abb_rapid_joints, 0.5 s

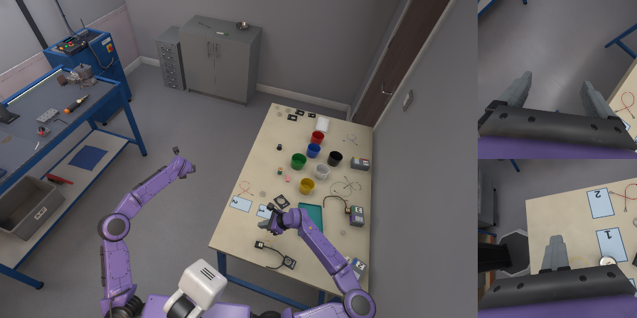R joints 137 70 51 113 112 72 -65, 477 -202 156, 15 61 -78, 97 -24 0, 0. L joints 127 21 50 66 85 75 32, 709 202 195, 51 14 -85, 26 -97 0, 88. Torso joints 595. Base. Camera -37 -113 1229, 64 4 -77, 10 -99 3
T_ROB_R: MoveAbsJ [137.5,70.4,51.4,113.2,112.4,72.0,-65.1], vmax, fine, tool0;
T_ROB_R: g_MoveTo 0.0;
T_ROB_L: MoveAbsJ [127.0,20.8,50.0,66.3,85.1,74.7,32.4], vmax, fine, tool0;
T_ROB_L: g_MoveTo 88.0;
Set_torso [595.3];
Set_base [0.0,0.0,0.0];

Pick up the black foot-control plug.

T_ROB_R: MoveAbsJ [137.2,81.0,46.7,119.8,104.7,71.2,-66.0], vmax, fine, tool0;
T_ROB_R: g_MoveTo 49.1;
